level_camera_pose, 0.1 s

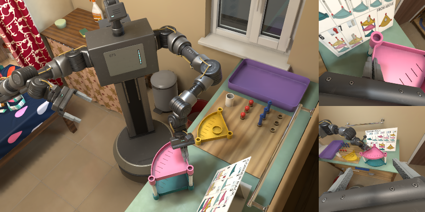R -423 915 818, 82 53 -20, -24 0 -97, 110. L 8 1248 744, 14 81 -57, -97 0 -24, 3. Base. Camera 1444, -7 75 66, 100 10 0
R394729454582553480476500403110 L502812436514581443403500476003 B500500500

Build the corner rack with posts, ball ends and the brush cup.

L502814436514581443403499476000
